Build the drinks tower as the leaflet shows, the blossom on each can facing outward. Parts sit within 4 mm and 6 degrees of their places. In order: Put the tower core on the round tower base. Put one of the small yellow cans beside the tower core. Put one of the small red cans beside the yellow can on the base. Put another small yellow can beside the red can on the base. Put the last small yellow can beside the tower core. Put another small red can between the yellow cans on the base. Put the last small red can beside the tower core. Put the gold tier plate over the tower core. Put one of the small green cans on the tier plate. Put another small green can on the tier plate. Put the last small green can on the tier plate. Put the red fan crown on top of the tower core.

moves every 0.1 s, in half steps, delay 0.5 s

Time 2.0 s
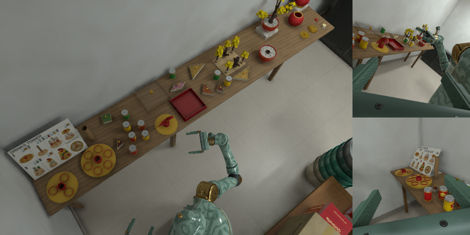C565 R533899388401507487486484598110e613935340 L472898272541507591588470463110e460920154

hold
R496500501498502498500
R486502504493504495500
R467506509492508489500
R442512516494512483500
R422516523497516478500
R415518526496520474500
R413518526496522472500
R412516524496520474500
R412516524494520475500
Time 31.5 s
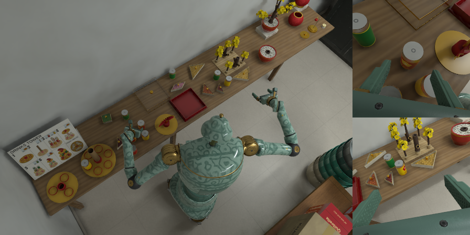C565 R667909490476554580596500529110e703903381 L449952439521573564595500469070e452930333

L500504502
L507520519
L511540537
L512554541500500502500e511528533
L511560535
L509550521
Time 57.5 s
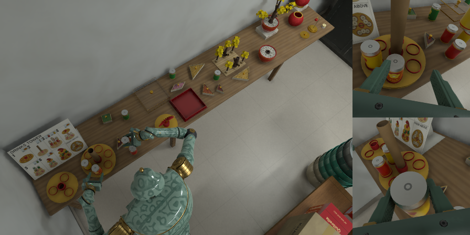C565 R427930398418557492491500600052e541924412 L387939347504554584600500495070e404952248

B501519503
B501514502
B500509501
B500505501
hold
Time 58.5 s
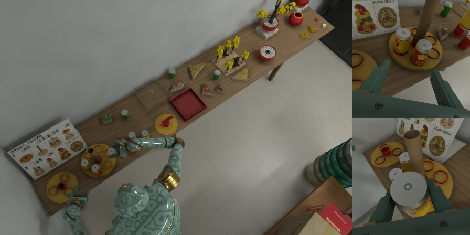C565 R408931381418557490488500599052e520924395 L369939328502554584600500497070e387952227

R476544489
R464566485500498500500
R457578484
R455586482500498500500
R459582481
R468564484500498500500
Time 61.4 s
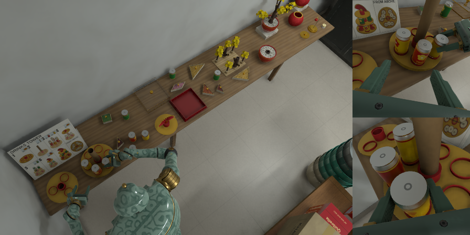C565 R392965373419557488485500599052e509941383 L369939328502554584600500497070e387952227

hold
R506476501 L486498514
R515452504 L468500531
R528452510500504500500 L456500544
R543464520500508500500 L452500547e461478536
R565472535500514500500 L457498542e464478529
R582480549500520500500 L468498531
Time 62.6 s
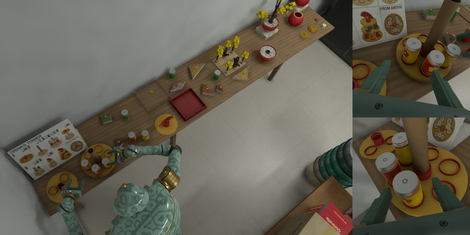C565 R402955378418557493491500600070e519936386 L358939339503555584600500497070e379948236

R592492568500524500500
R590494564502524500500
R590496564502524500500e561466457
R592500568500526500500e557494442
R594502570500526498500e550504439
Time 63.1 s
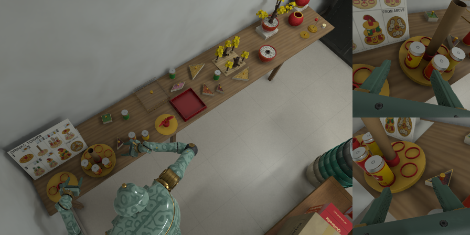C565 R427952395419557512515500599070e544923385 L356939341502554584600500497070e378947238

R588504565502524498500e539504446
R574508556502520500500
R549514546500514500500
R525518533500510500500
R508514517
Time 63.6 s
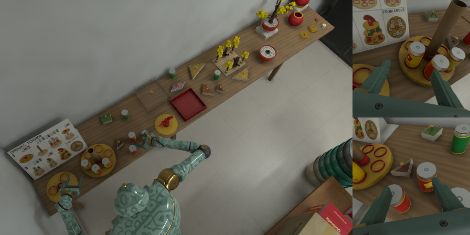C565 R449950411423557527534500594070e563909376 L356939341502554584600500497070e378947238

R503504506
hold
hold
R481522507
R461546513
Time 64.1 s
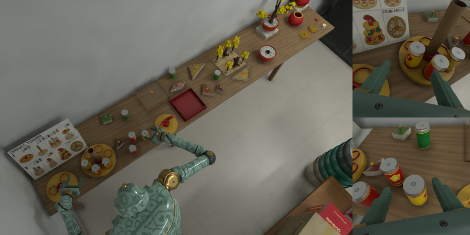C565 R467953426429557540549500587070e568910368 L356939341502554584600500497070e378947238

R458558518
R468562515
R479552509
R486538504
R494520501
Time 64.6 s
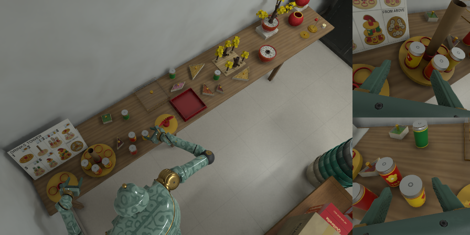C565 R464957428429557541550500586070e567912369 L356939341502554584600500497070e378947238

hold
hold
R500500500500500500478
R500500500
hold
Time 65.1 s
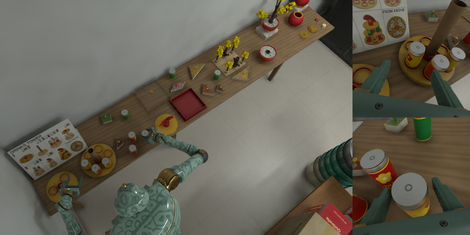C565 R458970431429557541550500586070e558921374 L356939341502555584600500497070e378947238

hold
hold
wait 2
R500500498500500500495
hold
hold
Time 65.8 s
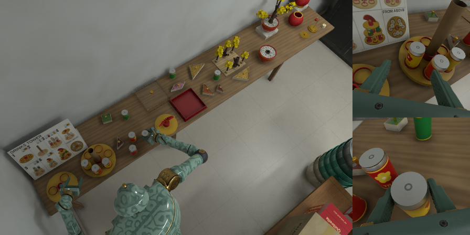C565 R458971431429557541550500586052e558922373 L356939341502555584600500497070e378947238

R499480504500498500492e502478516
R491460511e502464526
R476448530500496500500e486460542
R460450546500492500500e467464555
R439456553500486500500e447484556
R422462551500480500500e428510550
R408468537500472500500e415528542
R400472522500468502500
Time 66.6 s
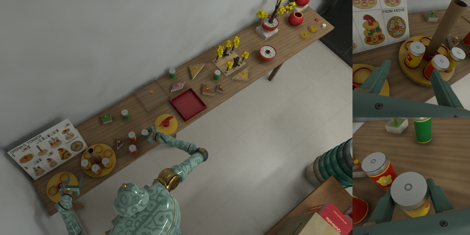C565 R457968431429557541550500587052e558918376 L356939341502555584600500497070e378947238

R394472507500468502500
R394472494500468502500
R394472480502468502500
R397474468502468500500
R401476455500470500500
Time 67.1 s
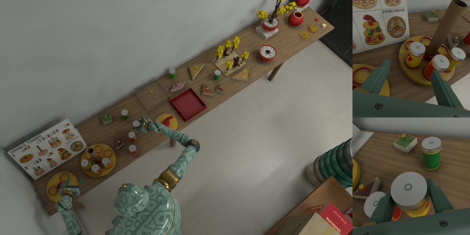C565 R442958444425558531538500592052e542917390 L356939341502555584600500497070e378947238

R404480447500470500500
R411490438500472500500
R416496433500472500500
R421504424500472502500
R427508421500474502500
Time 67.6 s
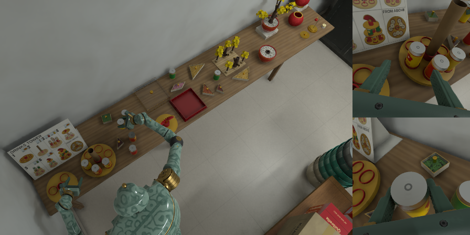C565 R411950442418558505506500600052e515921397 L356939341502555584600500497070e378947238

R430516417500476500500
R436520416500476500500
R453528420500482500500
R470532429500488500500
R487536449
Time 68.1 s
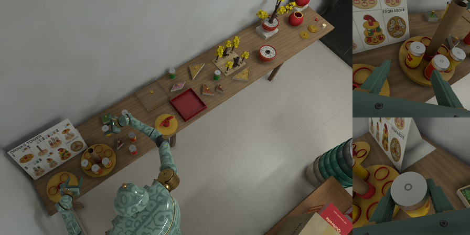C565 R387948426420558483479500598052e493920397 L356939341502555584600500497070e378947238

R494532471
R500520488500498500500
hold
hold
hold
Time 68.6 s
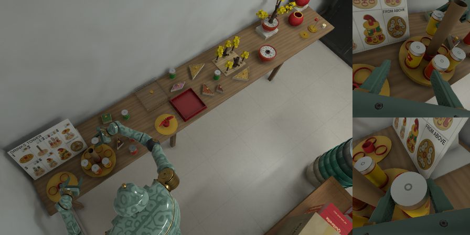C565 R372955405425558468461500592052e480923392 L356939341502555584600500497070e378947238

hold
hold
R500496502
hold
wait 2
R502506500500502500505
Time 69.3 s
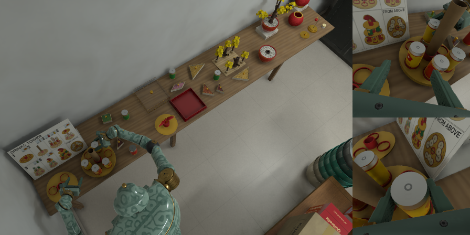C565 R371960401425558467460500591052e479925390 L356939341502555584600500497070e378947238

R502514502
R502516500
R502514500
R502514500e497512490
R502510500
hold
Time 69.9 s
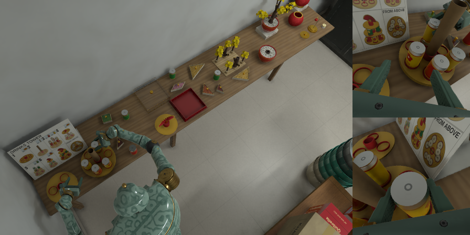C565 R371960401425558467460500592052e479925390 L356939341502555584600500497070e378947238

R500500500
hold
hold
hold
hold
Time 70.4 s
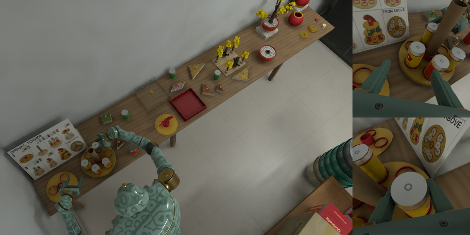C565 R372965401425558468460500592052e478928388 L356939341502555584600500497070e378947238

R500500498500500500518
hold
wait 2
R502498500
hold
hold
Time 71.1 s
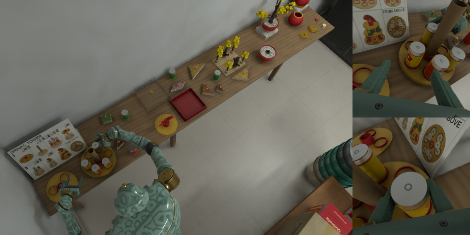C565 R372965401425558468460500592057e478928388 L356939341502555584600500497070e378947238

hold
R506476501
R517452506 L500500500
R534444511500504500500
R553450515500510500500
R573462520500516498500
R592474526501522496500
R601482530501524496500
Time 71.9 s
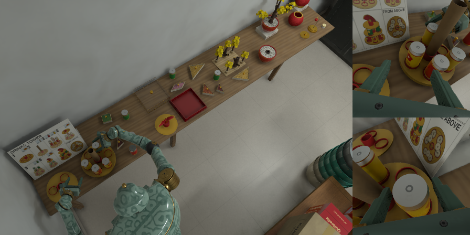C565 R372962402425558468460500592070e479927389 L356939341502555584600500497070e378947238

R605490532499526496500
R605494532499526496500
R605496530499526496500
R607498532499526496500
R608502534499526496500
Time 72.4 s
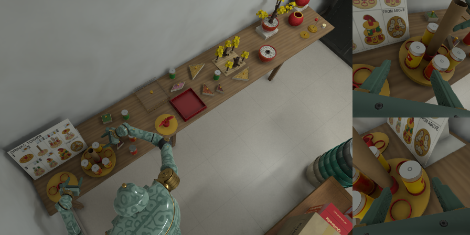C565 R391952407423560479474500597070e499925395 L356939341502554584600500497070e378947238

R606502534499526496500
R601502532499526496500
R589504528499522496500
R570510523501518496500
R538518515500512498500
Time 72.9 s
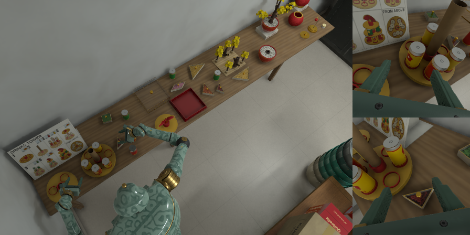C565 R419951415422563499499500600070e529920395 L356939341502554584600500497070e378947238

R516524510500506498500
R505518505
hold
hold
R500498498
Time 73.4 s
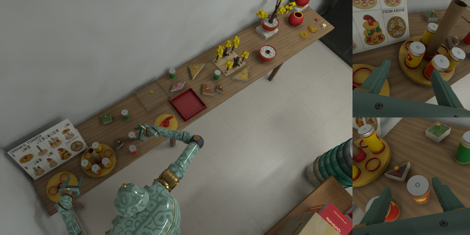C565 R443952423426565515519500598070e549902391 L356939341502554584600500497070e378947238

R496502501
R480520505
R465540509
R461552509500502500500
R467556509
R478548505
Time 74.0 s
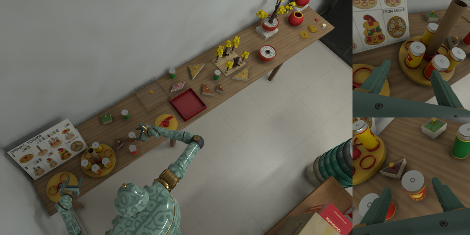C565 R443955424426566516521500598070e550902391 L356939341502554584600500497070e378947238

R488534502
R496518501
hold
hold
R502498498500500500478
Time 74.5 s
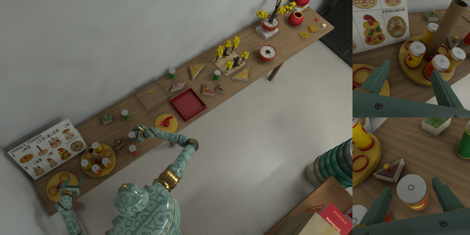C565 R435966426426566516521500598070e542917390 L356939341502555584600500497070e378947238

hold
R500498500
hold
hold
R500498500500500502495
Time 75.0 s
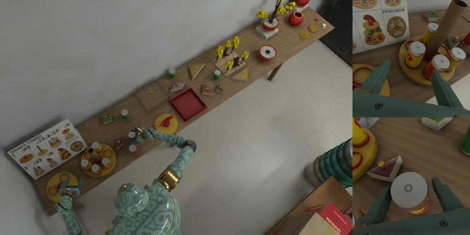C565 R434971426426566516521500598070e540920389 L356939341502555584600500497070e378947238

hold
hold
R500476498500498500492
R497452492500496500500
R487440480502488500500
R475440465500478500500
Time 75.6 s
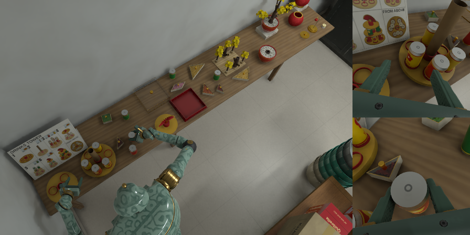C565 R434971426426566516521500598053e540920389 L356939341502555584600500497070e378947238

R459442453500470500500
R446446445500466500500
R437460440500464500500
R433470439500464502500
R430484443500464502500
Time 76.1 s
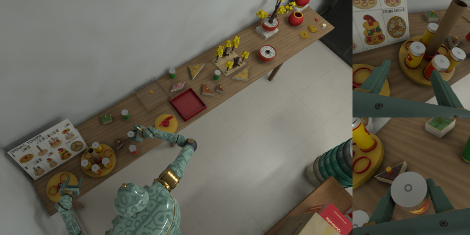C565 R433965425426565514519500598052e540917391 L356939341502555584600500497070e378947238

R428496447500464500500
R433504453500464500500
R437508456500464500500
R444514461500466500500
R449516467500468502500
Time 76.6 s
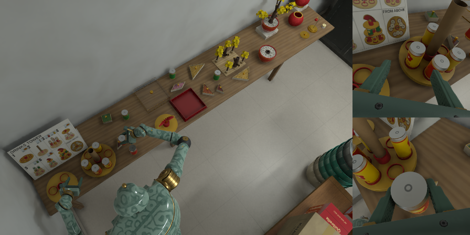C565 R418951410425566490486500599052e529918395 L356939341502555584600500497070e378947238

R458516473500472502500
R465516481500478500500
R476522487500486500500
R485526494500492500500
R495518497
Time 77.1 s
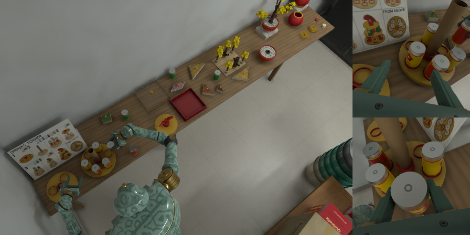C565 R400953398433566465454500589052e506922397 L356939341502555584600500497070e378947238

hold
hold
hold
R502506500500500500505
R504516497
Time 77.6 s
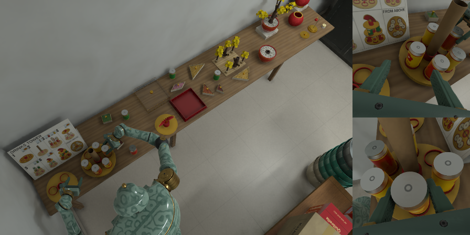C565 R391959393440565453438500579052e493923396 L356939341502555584600500497070e378947238

R502518498
R502516498
R500512500
R500510500
hold
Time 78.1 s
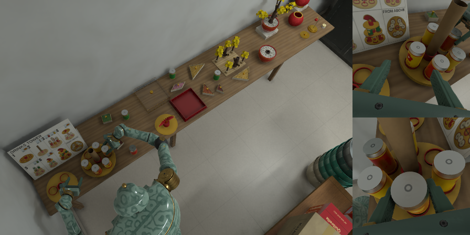C565 R391960393441565453438500579052e493923395 L356939341502555584600500497070e378947238

R502500500
hold
hold
R502500500500502500517
hold
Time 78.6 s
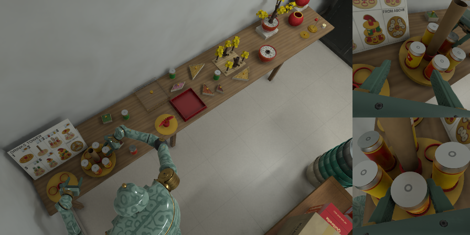C565 R391965393441565453438500579053e492925394 L356939341502555584600500497070e378947238

hold
hold
hold
hold
R505476503
R509456507
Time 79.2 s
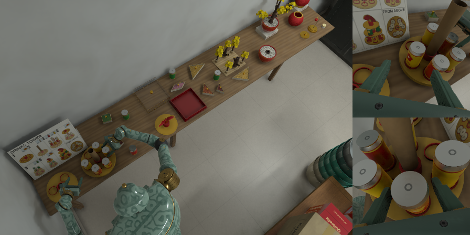C565 R391965393440565454439500579070e493925394 L356939341502555584600500497070e378947238

R514456514502498500500
R522468525504496497500
R534482544505494493500
R547490562507492491500
R557494577511490488500
R562494586513490488500
R565496590512488486500
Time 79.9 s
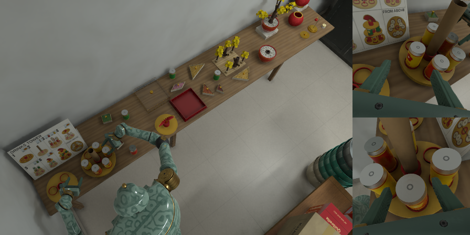C565 R393959395440566454439500579070e494922396 L356939341502554584600500497070e378947238

R565496590512488486500
R560496585511490488500
R557496577511490490500
R545496560511492490500
R533498546509494493500
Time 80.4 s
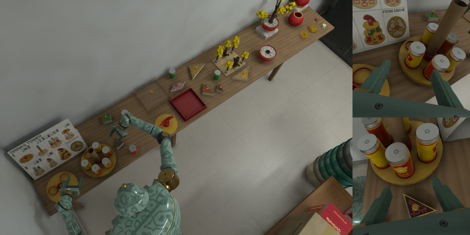C565 R408956415451575455432499573070e497913401 L356939341502554584600500497070e378947238

R517500524
R505500507
hold
hold
hold
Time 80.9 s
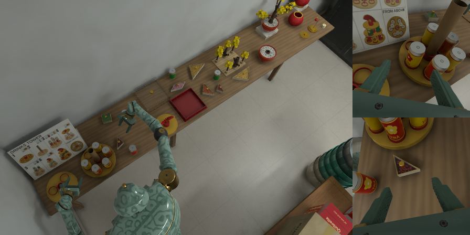C565 R423955435462583459426500567070e492903404 L356939341502555584600500497070e378947238

hold
R502490500494506503500 L493476507500508500500
R500480502489512508500 L484450516500516500500
R499472506486518514500 L475428526500524500500
R499468506483520521500 L470416530500528500500
R501464508481522523500 L468410531500530500500e441422559
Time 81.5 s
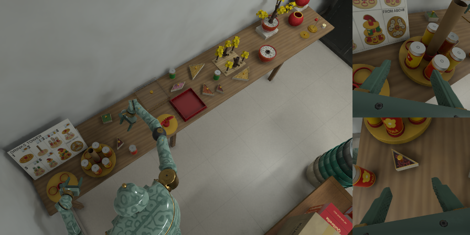C565 R424955437463584460425499567070e490901403 L356939341502555584600500497070e378947238

R499460508481524523500 L470412530500528500500e452420559
R499462508485524522500 L477428525502522500500e466430547
R501464508487522520500e540524497 L484446516502516500500e476446534
R501470506488516518500e529522494 L493472507500510500500
R501480504492512513500
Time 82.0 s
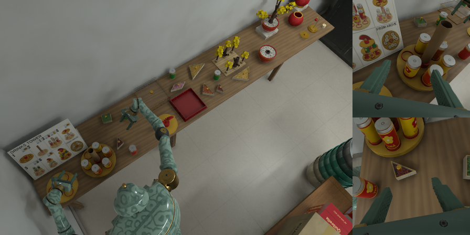C565 R424950438451575457434500575070e494902404 L351925347516555582598500481070e367936246

R500488502
R502496500498502502500 L500498498
R500498498
hold
hold
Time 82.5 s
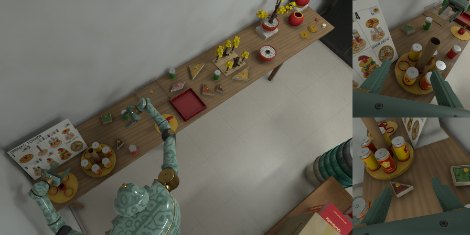C565 R423940441428557460451500587070e504907404 L345909352532555577593500462070e358919258

B499495497
B497486492
B495476486
B494467480
B492459476
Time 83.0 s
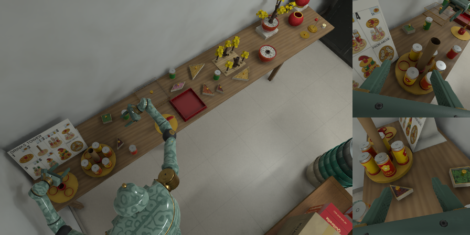C565 R423939441426555460453500588070e506908403 L345909352531555578593500463070e358919258

B491455474
R502498500 B490451471
B489449470
B490451471
B490453472
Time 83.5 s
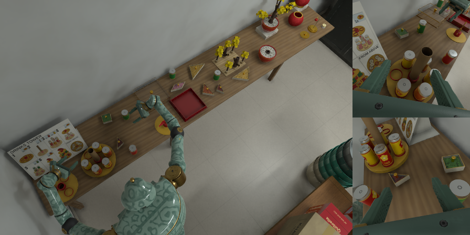C565 R441939450425555464457500590070e519908408 L358909366535555576591500458070e365919268

B492459475
B493466480
B495474485
B497483490
hold
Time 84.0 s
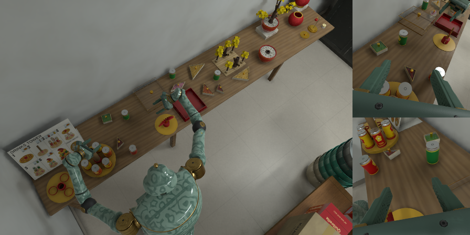C565 R483939469421555472467500594070e555908419 L392909394543555572586500449070e387919296

hold
hold
hold
hold
hold
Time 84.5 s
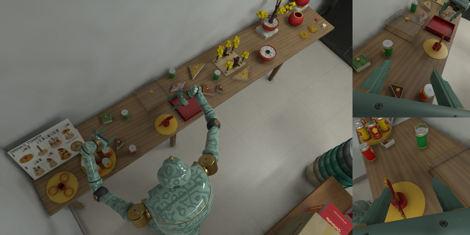C565 R507939478419555477473500596070e579908423 L412909408547555569583500444070e403919312

hold
hold
hold
L513520492498504502500
L524544487495506505500
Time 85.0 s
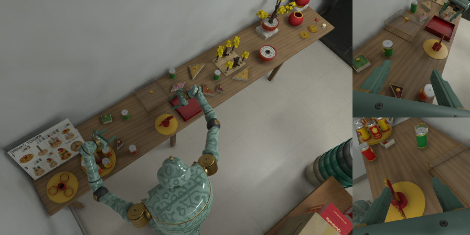C565 R507939477420555477473500596070e579908423 L411909408547555569583500444070e403919313

L536566481491510505500
L543580478489514508500
L547588473489514510500e515538478
L549592473489514510500
L551592473489514510500
